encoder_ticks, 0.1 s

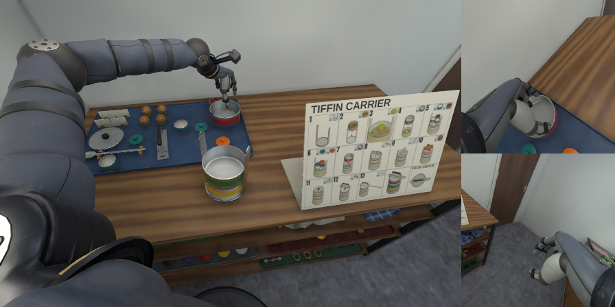R joints -42 48 113 129 86 -101 21, 208 -550 323, 35 -1 -94, 80 -52 30, 26, tips 15 26 124, 24 67 125, 6 67 125, -10 40 66, -21 39 59. L joints 104 56 -114 80 87 -42 42, 669 353 134, 4 -24 -97, -99 -17 0, 43, tips 15 -7 125, 15 -86 126, 6 -43 74, -10 -40 66, -22 -39 60. Torso joints 624. Head 30 49. Camera 118 39 543, 57 33 -75, 50 -87 0
1564,2597,3336,3515,3024,896,2290,26,15,26,124,24,67,125,6,67,125,-10,40,66,-21,39,59,3232,2687,748,2959,3043,1575,2531,43,15,-7,125,15,-86,126,6,-43,74,-10,-40,66,-22,-39,60,624,2387,2601

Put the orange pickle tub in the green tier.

1564,2597,3336,3515,3024,895,2290,26,15,25,124,24,66,125,6,67,126,-10,40,66,-21,39,59,3176,2661,779,2830,3100,1602,2472,43,15,-7,125,15,-87,126,6,-43,74,-10,-40,65,-21,-39,59,624,2387,2601
